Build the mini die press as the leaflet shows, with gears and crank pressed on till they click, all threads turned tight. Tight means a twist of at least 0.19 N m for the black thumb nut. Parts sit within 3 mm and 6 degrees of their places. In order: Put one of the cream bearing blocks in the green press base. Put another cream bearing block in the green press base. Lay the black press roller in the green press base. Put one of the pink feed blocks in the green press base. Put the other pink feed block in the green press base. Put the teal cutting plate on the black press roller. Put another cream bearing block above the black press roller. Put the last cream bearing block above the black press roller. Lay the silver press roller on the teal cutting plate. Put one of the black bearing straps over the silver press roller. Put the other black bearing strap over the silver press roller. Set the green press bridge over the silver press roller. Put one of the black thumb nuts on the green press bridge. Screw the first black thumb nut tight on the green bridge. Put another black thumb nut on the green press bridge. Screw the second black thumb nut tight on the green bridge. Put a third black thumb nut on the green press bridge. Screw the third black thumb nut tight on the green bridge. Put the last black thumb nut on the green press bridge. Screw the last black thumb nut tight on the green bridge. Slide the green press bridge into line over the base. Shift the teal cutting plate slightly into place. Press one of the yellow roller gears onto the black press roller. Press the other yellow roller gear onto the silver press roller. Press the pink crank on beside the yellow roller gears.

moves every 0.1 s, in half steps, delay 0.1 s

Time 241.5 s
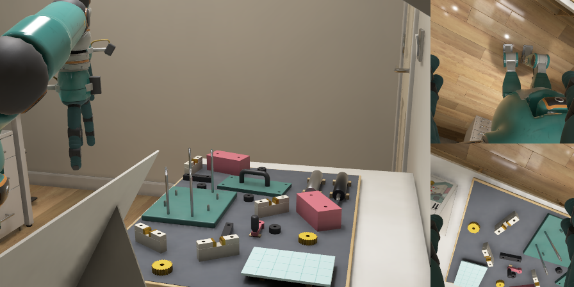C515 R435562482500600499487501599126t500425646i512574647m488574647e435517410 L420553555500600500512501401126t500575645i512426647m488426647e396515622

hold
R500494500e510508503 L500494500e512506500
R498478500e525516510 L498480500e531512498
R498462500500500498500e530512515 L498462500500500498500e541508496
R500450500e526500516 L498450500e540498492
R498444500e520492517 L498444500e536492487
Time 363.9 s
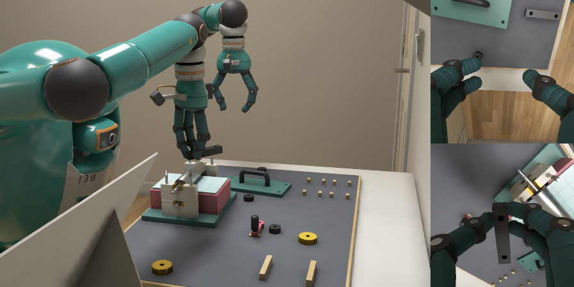C515 R484570507500600502456498590010t500485645i512512647m488512646e446526444 L510565590500600501405500531044t500531645i512470647m488470647e491514661

R479486525503538501500
R478488523503538501500
R478486523501536502500
R478488523501536502500
R479488525501538502500
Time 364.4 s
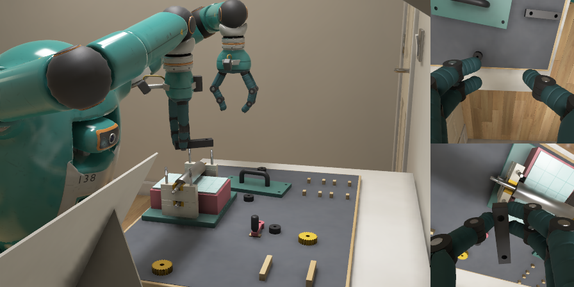C515 R479566513500600503486497599010t500485645i512512647m488512646e447523445 L510565590500600501405500531044t500531645i512470647m488470647e491514661

R479488525501538502500
R479490525501536502500
R478496523502536499500
R481514520502532499500
R483534516501526502500
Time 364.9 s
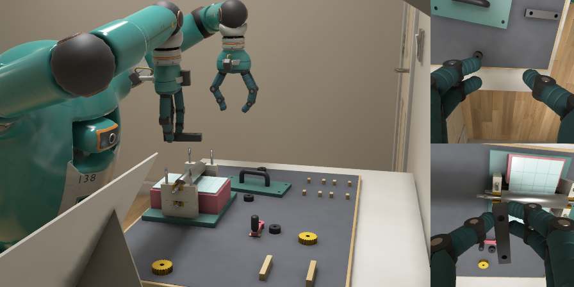C515 R473565520502600503523496597010t500485645i512512647m488512646e448519448 L510565590500600500405500531044t500531645i512470647m488470647e491514661

R492544510501516502500
R499540503e502512499
R500524500e500504500
Re500502500
hold
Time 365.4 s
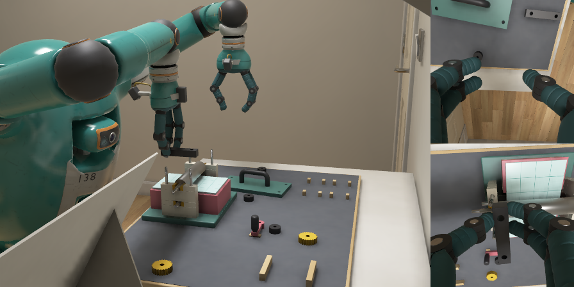C515 R472574522501600504530496595010t500485645i512512647m488512646e449522448 L510565590500600501405500531044t500531645i512470647m488470647e491514661

hold
R495512489497504497500
R493524481494506496500
R495524485496504495500
R497520495
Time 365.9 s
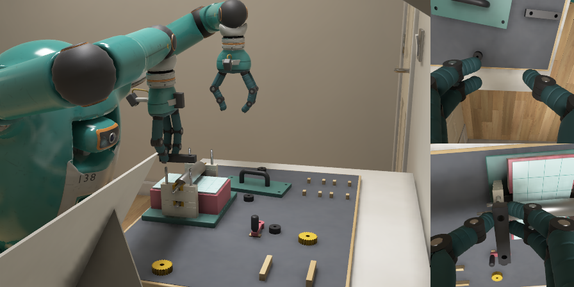C515 R471577519503600501532498595010t500485645i512512647m488512646e449523447 L510565590500600500405500531044t500531645i512470647m488470647e491514661

R500518500
R501516502
hold
R500502500
hold
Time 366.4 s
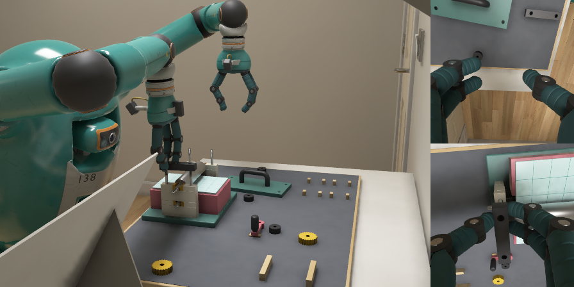C515 R471580519504600501532498595010t500485645i512512647m488512646e449525447 L510565590500600501405500531044t500531645i512470647m488470647e491514661

hold
R500510500
R500520500
R500522500
R500518500
hold
R498504501
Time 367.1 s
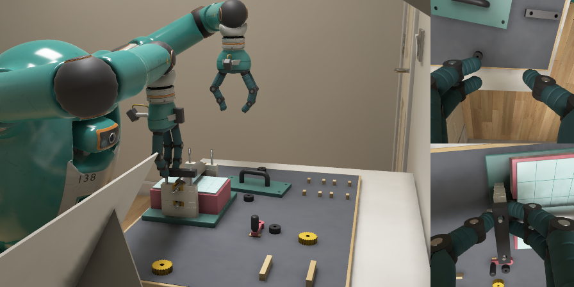C515 R471585519504600501532498595010t500485645i512512647m488512646e449528447 L510565590500600501405500531044t500531645i512470647m488470647e491514661

hold
hold
R500510500
R500520500
R500516500
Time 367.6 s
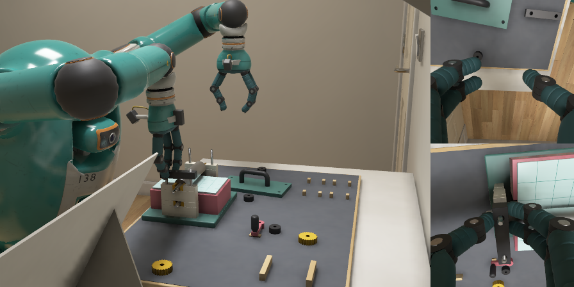C515 R471586519504600501532498595010t500485645i512512647m488512646e449529446 L510565590500600501405500531044t500531645i512470647m488470647e491514661

hold
hold
Rt500511496i500491496m500492497
Rt500501500i500499500m500499500
Rt500499500i500501500m500501500
Rt500498500i500503500m500503500
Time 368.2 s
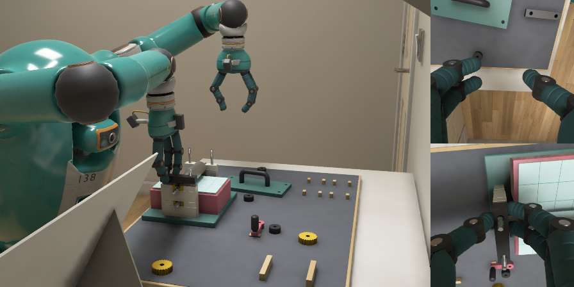C515 R471587519504600501532498595012t500483646i512512647m488512646e449529446 L510565590500600501405500531044t500531645i512470647m488470647e491514661

Rt500497499i500504500m500504500
Rt500494499i500508499m500508500
Ri500507500m500509501
R500500500t500498500m500509501
Ri500502500m500507501
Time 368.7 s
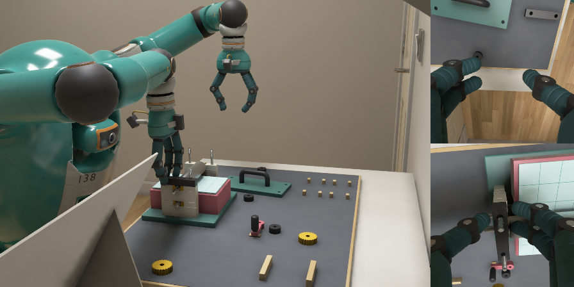C515 R471587519504600501532498595026t500477645i512520647m488519646e449529446 L510565590500600501405500531044t500531645i512470647m488470647e491514661

hold
hold
hold
R500474500 L506508493500488500500i500501500m500501500
R500446500m500501501 L509516485500476500500t500493499i500506499m500506499
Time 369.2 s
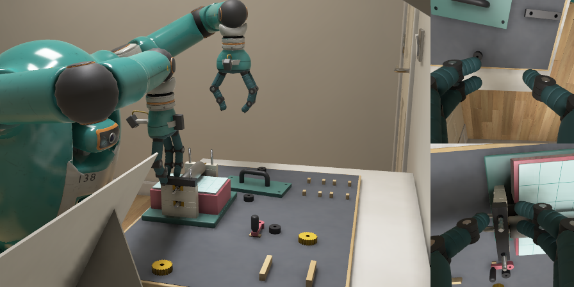C515 R471585519504600501532498595028t500478645i512521647m488524647e449528446 L510566589500600500404500528044t500531645i512470647m488470647e491514661

R500424500m500498500 L509522481500468500500t500497500i500503500m500503500
R501414506t500495500i500505500m500502500 L508524479500464500500t500494499i500505499m500505499
R505428535e516452539 L510524478500462500500t500485496i500512497m500512497
R510456568499500503500m500502500e537460565 L510524478499462498500t500496499i500504499m500504499e514494483
R514486593 L510526480497462499500t500505502i500497501m500497501
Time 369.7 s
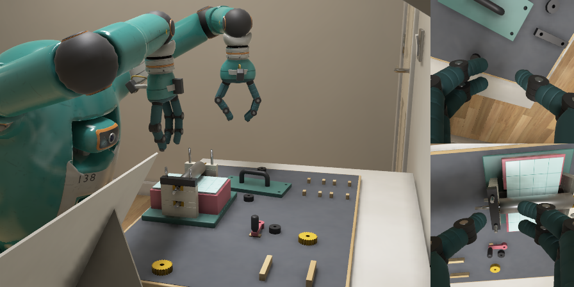C515 R471568524504600501532498595035t500474645i512525647m488526647e449519450 L512571584500600501400500499023t500519643i512479645m488480645e495514657

R513506604499502503500 L510524480497464499500t500509503
R515516608 L510524478500462500500
R515516608 L508524479500462500500
R515516608500502500500 L510524478500462500500
R515516608501502502500e524500604 L510524478500464500500
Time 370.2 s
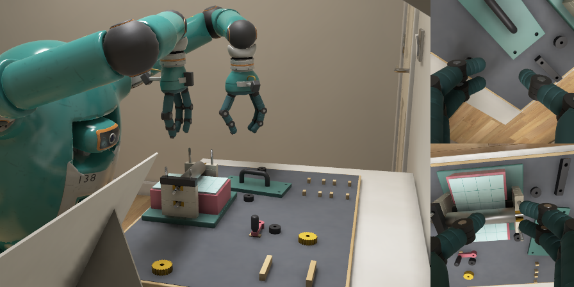C515 R476570555502600499534500594036t500473645i512526647m488526647e464516481 L515578578500600500408500461035t500527646i512474646m488474646e500514651

R515516608e516500605 L510526478500464500500
R514520606e510508603 L510524478499462498500
R513538595e507518596 L509524481499462498500
R511556581500502500500 L509524481500462500500
R507578548 L510524478500464500500
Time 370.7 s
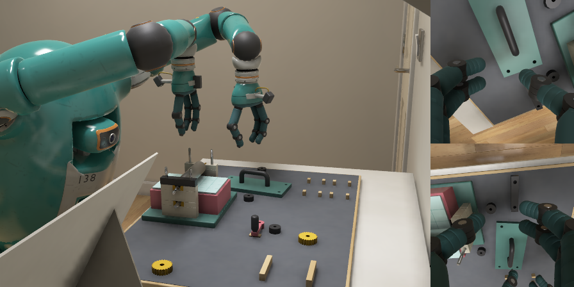C515 R479577579500600499534501594036t500473645i512526647m488526647e466518504 L517584573500600501424501435036t500527646i512474646m488474646e504515646

R504588518 L511524477497464499500
R503576501 L510524478499464498500
R500552500 L508524479500464500500e513500476
R498524501 L508518483500470500500
R499508498 L506512489500478500500
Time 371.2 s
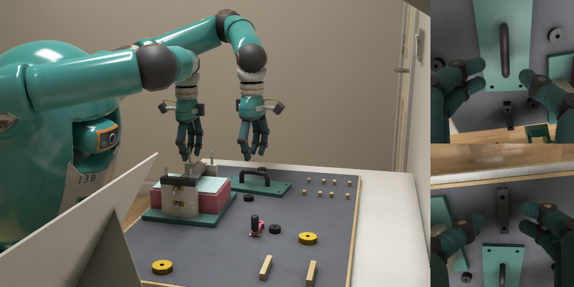C515 R480595583500600499535501594036t500473645i512526647m488526647e468529511 L520591566500600501452501412036t500527646i512474646m488474646e509516638

L502508495
R500500500
L500500500
hold
R500502500
R500522500
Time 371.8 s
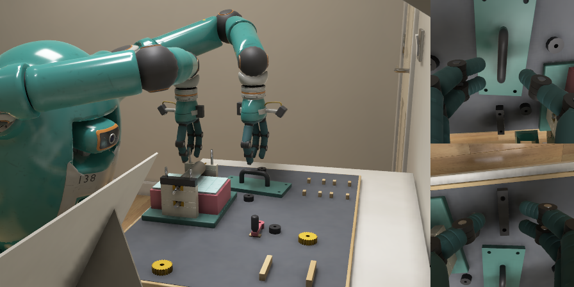C515 R479596583500600499535501594036t500473645i512526647m488526647e468529511 L520592566500600501456500410036t500527646i512474646m488474646e509516637

R498542501
R498548501
R498546501e500516500
R498540501502500499500
R500532500
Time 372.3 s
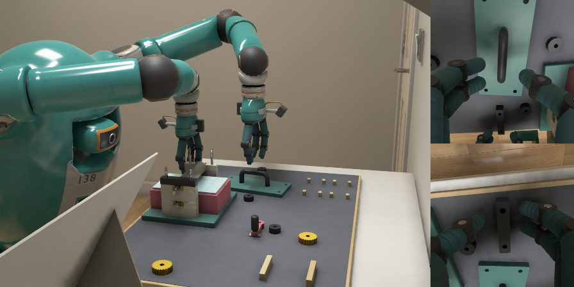C515 R479607584501600500535500594036t500473645i512526647m488526647e468535511 L520592566500600500456500410036t500527646i512474646m488474646e509516637

R500520500
hold
hold
Rt500504500i500496500m500495500
Ri500495500m500494500
Rt500504500i500495500m500494500
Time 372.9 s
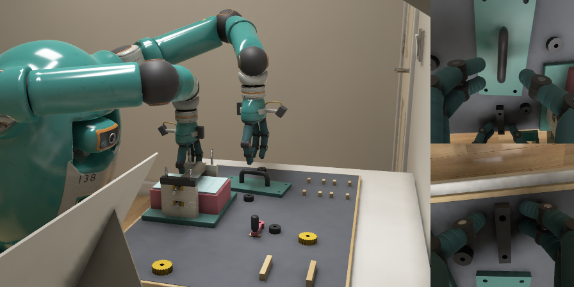C515 R479610584500600500535500594032t500474645i512524647m488524647e468536511 L520592566500600501456500410036t500527646i512474646m488474646e509516637

Rt500504500i500495500m500494500
Rt500504500i500495500m500494500
Rt500504500i500495500m500494500
Rt500504500i500495500m500494500
Rt500504500i500495500m500494500
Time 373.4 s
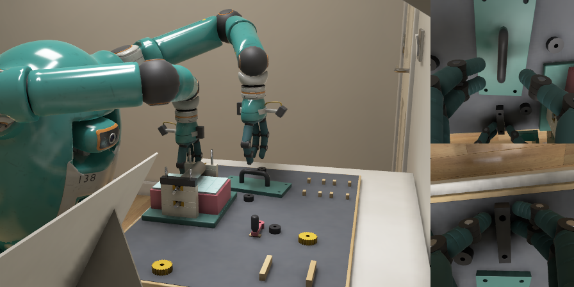C515 R479609584501600500535500594018t500481645i512517647m488515647e468536511 L520592566500600501456500410036t500527646i512474646m488474646e509516637

Rt500504500i500495500m500494499
Rt500499500i500495500m500499499
Ri500498500
Rt500509497i500495498m500492497
Rt500518493i500490495m500486495
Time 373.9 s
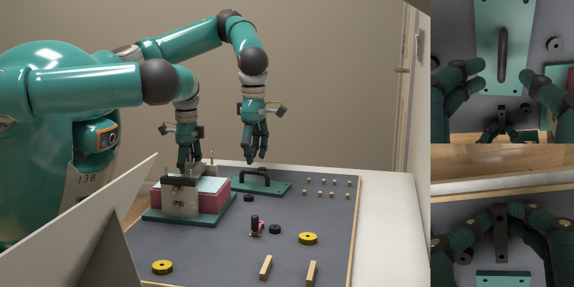C515 R479609584501600500535500594014t500481646i512512647m488512647e468536511 L520592566500600501456500410036t500527646i512474646m488474646e509516637

Rt500523490i500485493m500482493
Rt500521490
Rm500483492
hold
Ri500485493
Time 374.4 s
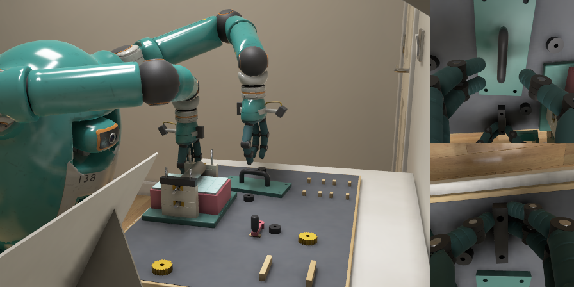C515 R479609584501600500535500594010t500484645i512512646m488511647e468536511 L520592566500600501456500410036t500527646i512474646m488474646e509516637

hold
R500496500
R500480500
R501460497
R500444491
R503432483
R506424464500498500500
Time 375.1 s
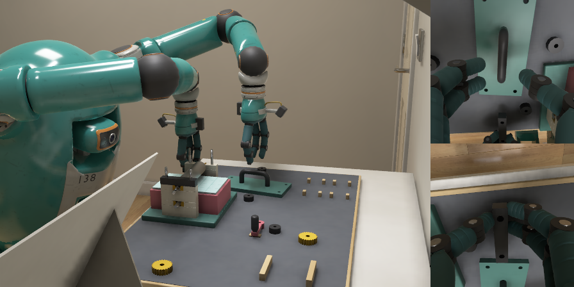C515 R479602583501600500535500594010t500484645i512512646m488511647e468532510 L520592566500600500456500410036t500527646i512474646m488474646e509516637

R507420448503496501500e498456444
R510416440e494454434
R510416440502498499500e490454441
R510416440502496499500e487454442
R510424440
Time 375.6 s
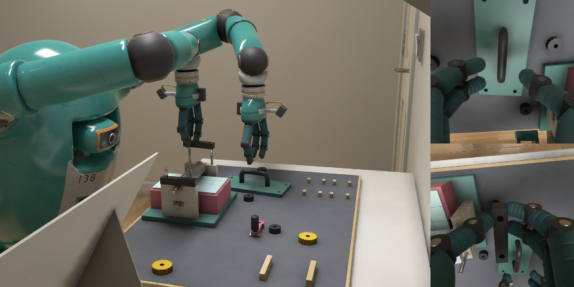C515 R481580570501600502533498594010t500484645i512512646m488511647e467520496 L520592566500600500456500410036t500527646i512474646m488474646e509516637

R508450446500498500500
R507480457502498499500
R503512474
R503530492
R500524500
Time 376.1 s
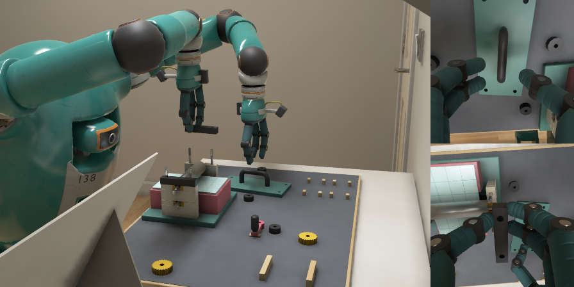C515 R483571557502600504530496595010t500484645i512512646m488511647e465518483 L520592566500600501456500410036t500527646i512474646m488474646e509516637

hold
hold
R495514489499496498500
R493524479498494496500
R494526483498494496500
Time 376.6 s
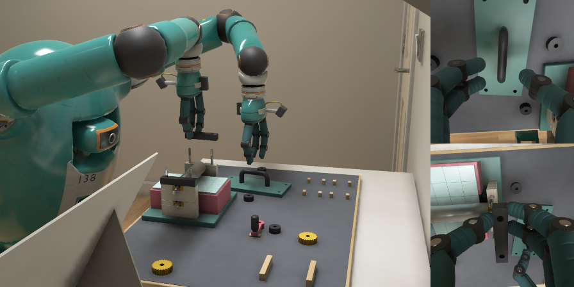C515 R482575556502600503529497596010t500484645i512512646m488511647e465519481 L520592566500600500456500410036t500527646i512474646m488474646e509516637

R499520494499498498500
R500518500
R500516500
R500510500t500520491m500482492
hold
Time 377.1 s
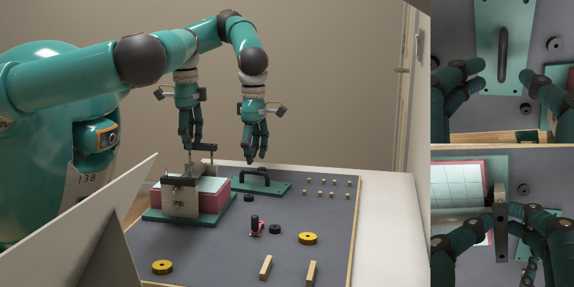C515 R482580554503600502527497596010t500484645i512512646m488511647e465521480 L520592566500600500456500410036t500527646i512474646m488474646e509516637

hold
R498510501
R498518501
R500522500
R501518502
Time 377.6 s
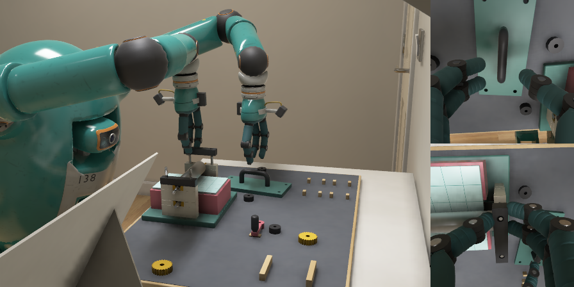C515 R482583555503600503527497596010t500484645i512512646m488511647e465523480 L520592566500600501456500410036t500527646i512474646m488474646e509516637

R500512500
R500504500
hold
hold
R500506500
R500512500
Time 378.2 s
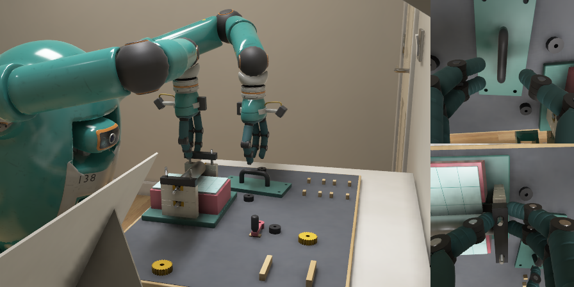C515 R482585555503600502527497596010t500484645i512512646m488511647e466525480 L520592566500600501456500410036t500527646i512474646m488474646e509516637

R500516500
R500514500
R500508500
hold
hold
